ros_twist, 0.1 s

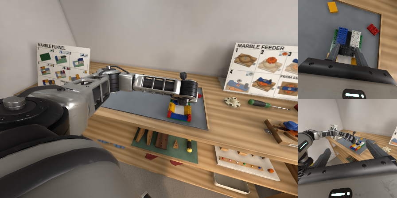R 370 -212 1134, 18 98 -10, 98 -18 1, 110. L 554 237 854, 59 31 -75, 46 -89 -1, 47. Base. Head 43 40. Camera 102 58 1238, 56 52 -64, 68 -74 0

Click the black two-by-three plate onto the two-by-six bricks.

right_twist: {linear: {x: 0.000, y: 0.000, z: 0.000}, angular: {x: 0.00, y: 0.00, z: 0.00}}
right_gripper: {position: 0.110}
left_twist: {linear: {x: 0.002, y: 0.013, z: -0.001}, angular: {x: 0.00, y: 0.00, z: 0.00}}
left_gripper: {position: 0.037}
cmd_vel: {linear: {x: 0.000, y: 0.000}, angular: {z: 0.00}}
head: {pan: 0.00, tilt: 0.00}
